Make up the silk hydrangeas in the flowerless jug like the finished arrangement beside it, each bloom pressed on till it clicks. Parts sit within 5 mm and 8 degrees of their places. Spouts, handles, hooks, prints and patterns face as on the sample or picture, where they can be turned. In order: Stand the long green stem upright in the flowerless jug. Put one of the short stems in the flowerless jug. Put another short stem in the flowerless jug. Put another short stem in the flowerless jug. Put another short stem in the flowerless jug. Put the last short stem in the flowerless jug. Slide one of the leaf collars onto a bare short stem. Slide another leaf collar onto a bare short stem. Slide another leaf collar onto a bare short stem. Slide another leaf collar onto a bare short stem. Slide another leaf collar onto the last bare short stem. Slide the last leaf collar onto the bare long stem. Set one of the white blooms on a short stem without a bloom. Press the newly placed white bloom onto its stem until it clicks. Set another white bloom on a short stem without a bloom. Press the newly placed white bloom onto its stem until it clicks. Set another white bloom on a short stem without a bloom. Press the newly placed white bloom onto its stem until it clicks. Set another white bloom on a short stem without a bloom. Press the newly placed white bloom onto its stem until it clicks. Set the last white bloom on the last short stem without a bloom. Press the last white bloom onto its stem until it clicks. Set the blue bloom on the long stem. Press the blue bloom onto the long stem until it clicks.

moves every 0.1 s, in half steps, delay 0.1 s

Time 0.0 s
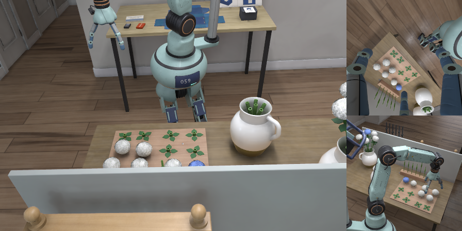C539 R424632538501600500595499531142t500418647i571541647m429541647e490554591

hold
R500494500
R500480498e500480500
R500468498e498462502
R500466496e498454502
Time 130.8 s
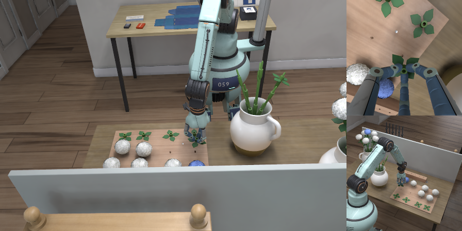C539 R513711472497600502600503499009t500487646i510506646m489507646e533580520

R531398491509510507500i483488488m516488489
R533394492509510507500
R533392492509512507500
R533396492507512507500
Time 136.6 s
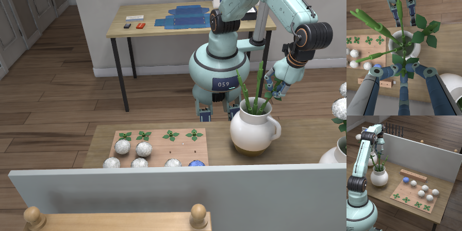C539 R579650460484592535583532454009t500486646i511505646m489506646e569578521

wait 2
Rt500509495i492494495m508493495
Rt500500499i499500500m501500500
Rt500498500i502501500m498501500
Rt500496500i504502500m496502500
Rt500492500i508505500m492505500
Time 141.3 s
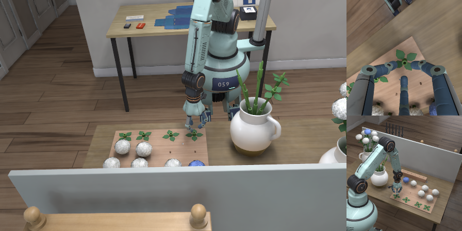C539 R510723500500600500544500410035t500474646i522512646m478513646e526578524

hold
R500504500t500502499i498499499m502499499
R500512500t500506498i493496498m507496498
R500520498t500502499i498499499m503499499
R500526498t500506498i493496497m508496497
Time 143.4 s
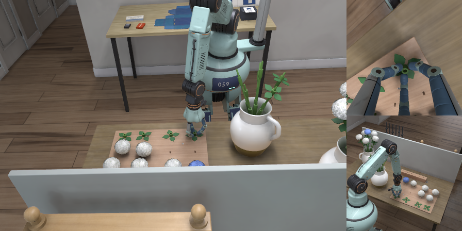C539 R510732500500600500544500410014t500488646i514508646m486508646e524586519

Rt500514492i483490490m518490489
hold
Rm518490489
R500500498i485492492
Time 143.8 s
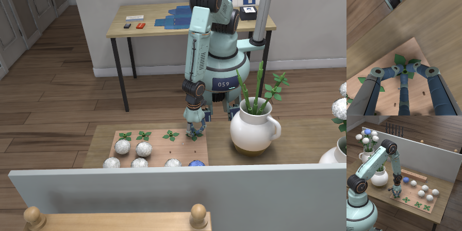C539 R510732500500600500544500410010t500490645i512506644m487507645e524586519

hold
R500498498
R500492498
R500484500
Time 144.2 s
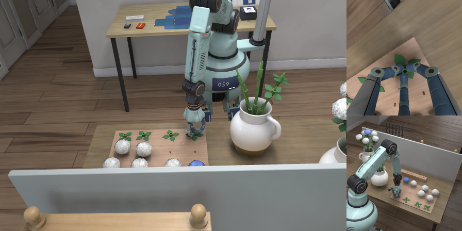C539 R510732500500600500544500410010t500490645i512506645m488507645e524585519

R500474500
R500468500
R502466500
R502472500
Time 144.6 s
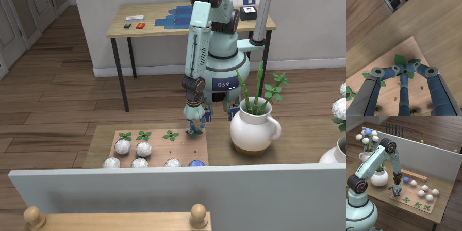C539 R510726500500600500544500410010t500490645i512506645m488507645e525580523

R500480500
R498490500t500512493i484492490m517489488
R500496500
hold
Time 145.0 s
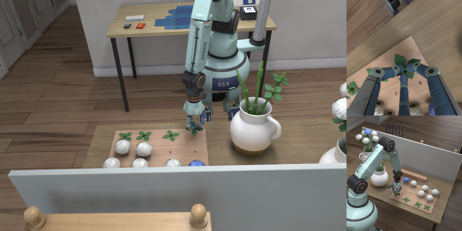C539 R510722500500600500544500410010t500490645i512507645m487506645e526578524

R500500500
hold
R502494502i485493491m518490489
R508484503498498500500
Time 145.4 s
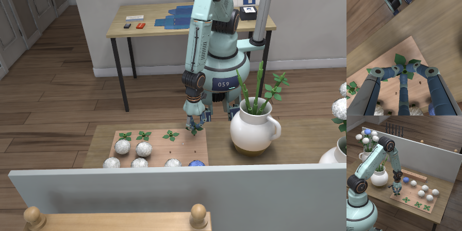C539 R510722500500600500544500410009t500490645i512507644m487506645e526577525

R517466506496494502500
R529444513494488501500
R538428516492484501500
R544416519492484503500
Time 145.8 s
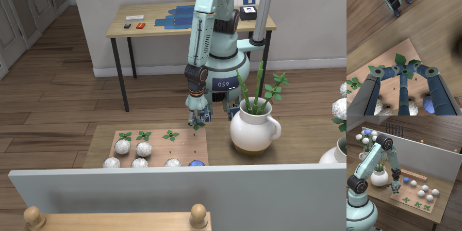C539 R515713502499600496549497413010t500490645i511507644m487506645e533567533

R546410519492482503500
R548410520492482501500i486491491
R548408520490482501500
R548408520490482503500
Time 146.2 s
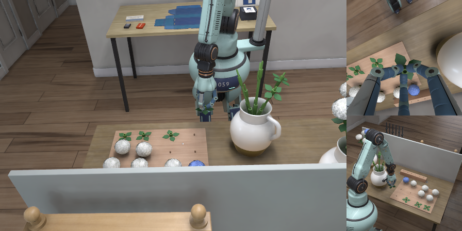C539 R525693506498599489561492421009t500490645i511507644m487506645e544552553

R546408519492482503500
R546408519492482503500
R546412517491482505500
R549412516491482505500
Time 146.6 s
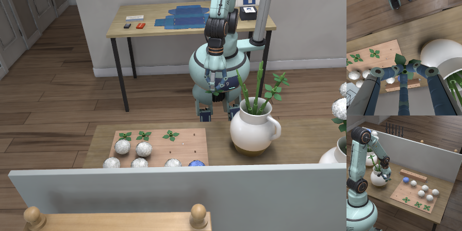C539 R535673510497598480571488431009t500490645i512506644m487506645e553544579

R555412510491482505500
R562416503491482505500
R567422494491480505500
R574428486491480505500
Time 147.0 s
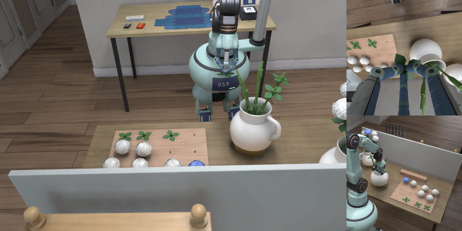C539 R547654512495596473581488442009t500490645i512506644m487506645e554543601

R579436477491482505500
R582442471491482505500
R580448471491484505500
R574452472491486505500
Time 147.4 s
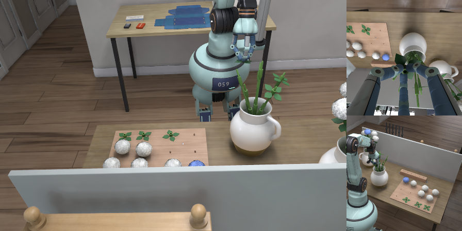C539 R564640507495594466588489455009t500490645i512506644m487506645e547544604

R557470476494488503500
R530496483496492502500
R511510489
Rt499512493i486492492m519491488
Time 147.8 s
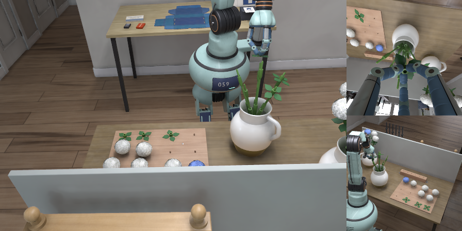C539 R574635503494592462592490462009t500490645i512506644m487506645e546543600

hold
hold
hold
R500502500t499512493i486491491m518490488
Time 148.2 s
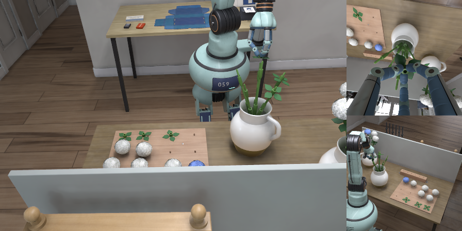C539 R575636503495592462592489462009t500490645i512507645m487507645e546543600

R500506502t499512493
R502508504t499512493
R502510504t499512493
R501510506500498500500t499512493
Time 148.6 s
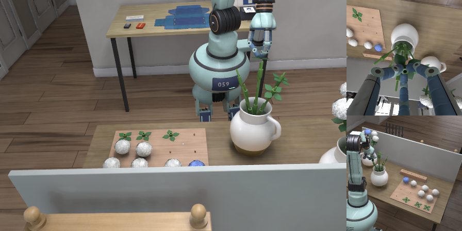C539 R575637503495592462592489462009t500489645i512506645m488506645e546543599

R501510506t499512493
R504510504t499512493
R504510504502500500500t499512493i486492491
R502510504t499512493
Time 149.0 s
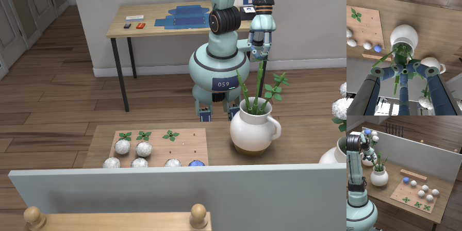C539 R575640504495592462592489462009t500489645i512506645m488506645e546543599

R502510504t499512493m518490488
R500510502t499513493i486493492
R500510498t499513493
R500510496t498513493
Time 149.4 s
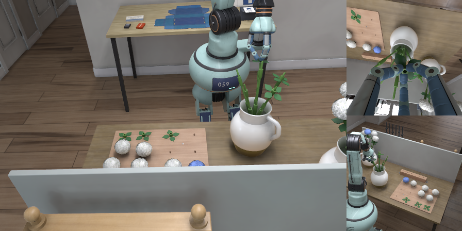C539 R575642505495592462592489462009t500489645i512506644m487506645e546543598

R498512496t498512493i486492492
R498512496t498512493
R498510496t498512493
R498510496t498513493m518490488
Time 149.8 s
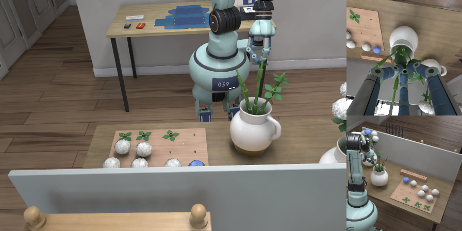C539 R575644504495592462592490462010t500489645i512506645m487506645e547543596

R498510496t498512493
R498510496t498512493
R498510496t498512493
R498512496t498512493
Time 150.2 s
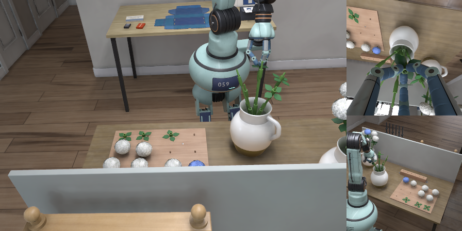C539 R575647503495592462592490462010t500489645i512506645m487506645e548543594

R500512496t498512493
R500510496t498512493
R498510496t498512493
R498510496t498512493m518489488
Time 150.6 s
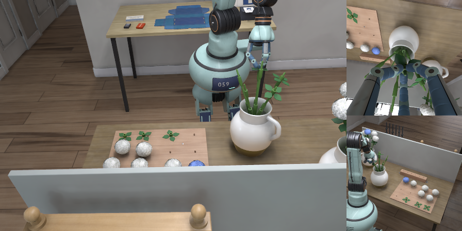C539 R575649502495592462592489462010t500489645i512506645m487506645e549543592

R498510496t498512493
R500508496t498512493
R500500500t498512494
Rt498512494i487492492m519490488
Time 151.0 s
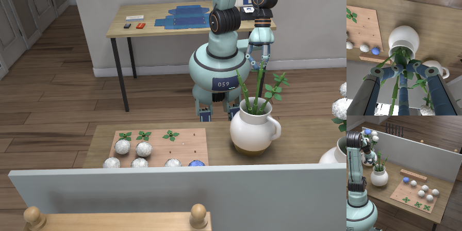C539 R575650502495592462592489462009t500489645i512506644m487505645e550543591

Rt498512494
Rt498513493
Rt498513493
Rt498513493
Rt499510495i490494494m514492491
R502500500t500503498i496498498m505497497
R502502502t500499500i501500500m499500500
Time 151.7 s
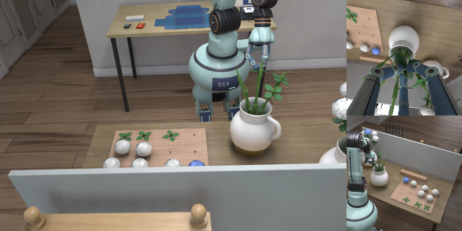C539 R575650502495592462592490462010t500489645i512506645m487505645e550543591

Rt500497500i503501500m498501500
R500500502t500495500i505502500m496502500
Rt500490500i508505501m493505500
Rt500491501i506505502m493506501
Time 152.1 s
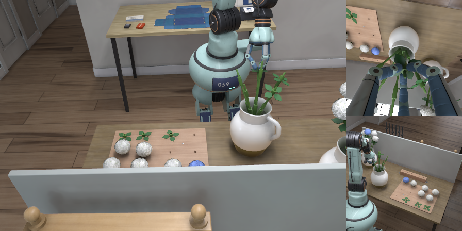C539 R575650502495592462592490462017t500485645i515507645m484507645e549543592

R500498500m497504501
hold
R500498500
hold
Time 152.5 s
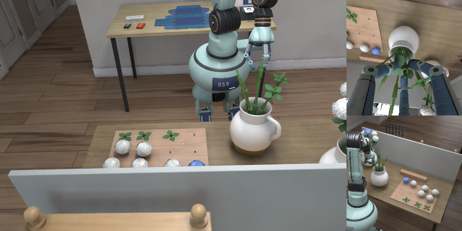C539 R575649502495592462592489462031t500477646i520512646m480512646e549543592

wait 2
R501488506
R503474512
R500458518
R491454523
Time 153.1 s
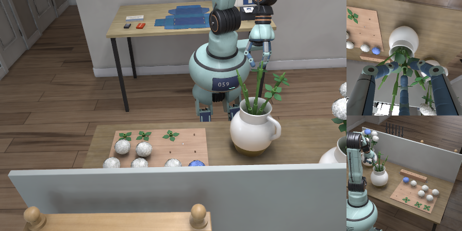C539 R575646504495592462592490462031t500477646i520512646m480512646e547543597

R463484524504504498500
R431520522508508497500t500499500
R414544516509510495500
R410552516509510495500
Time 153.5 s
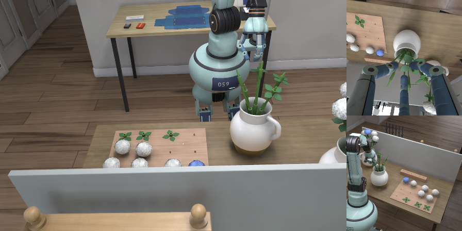C539 R565645509496594466590489459031t500477646i520512646m480512646e549544604

R408556516510512497500
R408558516510512497500i501501500m499501500
R408560512510512497500
R408562510510512497500
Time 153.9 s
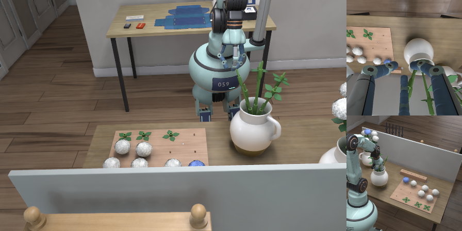C539 R545657512497596473586488450032t500476646i521512646m479512646e556543595

R411564506510510499500
R411566502510510499500t500499500
R414568498510512497500
R416572494510512497500
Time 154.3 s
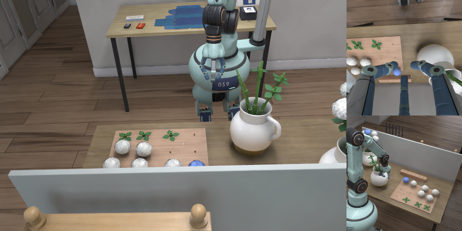C539 R526671513498598480582490443033t500476646i521513647m479513646e551545574

R419574487510512499500
R421574483510512499500i501500500m499500500
R424576479508512499500
R428576478508510499500
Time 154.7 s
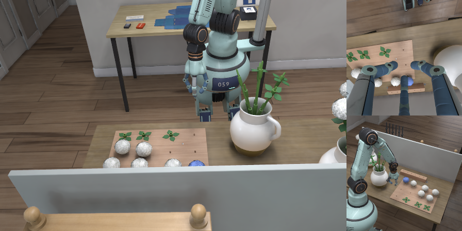C539 R509686510499599488576493435034t500475646i522513647m479513646e536553553

R429578474510510499500
R431578472510512499500t500499500
R431578472508512499500
R432578474508510501500
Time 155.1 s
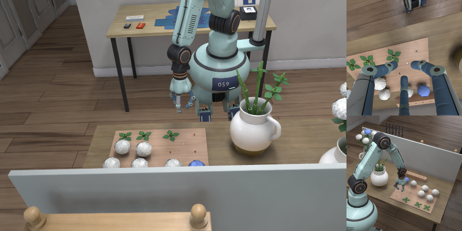C539 R493703505500600495570496428035t500475646i522513647m478513646e520567538

R446576480506508501500
R463572486504506500500
R481556492
R494538495
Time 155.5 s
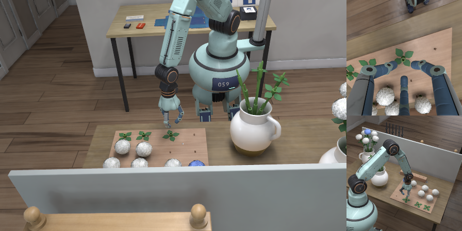C539 R482719501501600500566499425035t500474646i522513647m478513646e511581529

R500518498500500502500
hold
hold
hold
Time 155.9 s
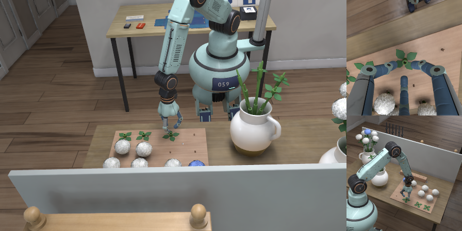C539 R482723501500600500566500425035t500474646i522513647m478513646e510583528

R502506500
R502512500
R502522500t500504499i494497498m505497499
R500528498t500504500i497499500m503499500
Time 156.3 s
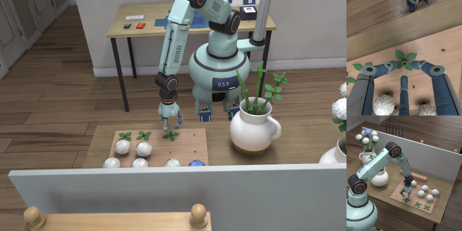C539 R482725501500600500566500425034t500475646i521512646m478512646e510584527

R500530498t500504499i494497498m505497498
R502530500t500502501i500500501m501500501
R502524500t500503499i496497499m505497499
R500516500t500499501i502501501m498501501
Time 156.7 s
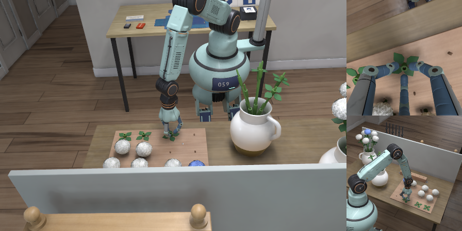C539 R483731500500600500566500425025t500479646i518510646m482510646e508589524

R500508500t500500501i501500501m499500501
Rt500499501i502501501m498501501
hold
Rt500506500i496498500m504498500
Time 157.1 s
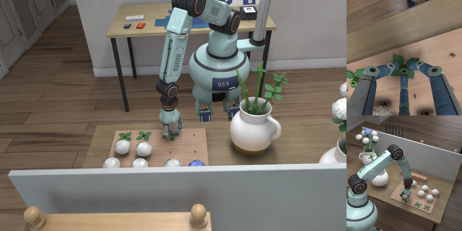C539 R483732501500600500566500425027t500479647i518510647m481511647e508590524

hold
Rt500506500i496498500m504498500
Rt500506500i496497500m504498500
Rt500506500i496497500m504498500
